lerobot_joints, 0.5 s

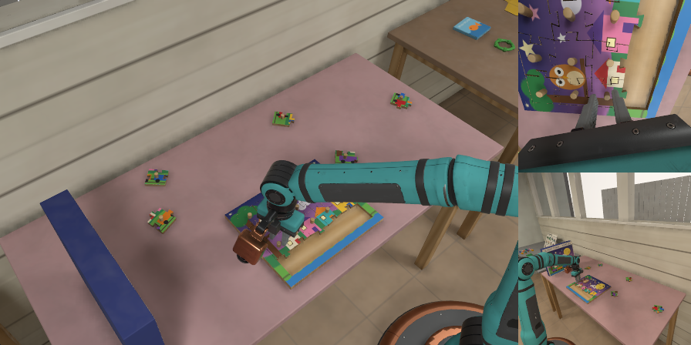R joints -36 3 113 0 64 -80, 535 349 46, 0 0 -100, -90 -44 0, 26. Camera -29 746 1099, 56 -33 -76, -51 -86 0
{"j1.pos": -36.3, "j2.pos": 2.8, "j3.pos": 113.3, "j4.pos": 0.0, "j5.pos": 63.8, "j6.pos": -79.5, "grip.pos": 24}

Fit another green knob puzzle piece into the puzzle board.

{"j1.pos": -26.9, "j2.pos": 5.9, "j3.pos": 106.7, "j4.pos": 0.2, "j5.pos": 67.3, "j6.pos": -54.6, "grip.pos": 24}
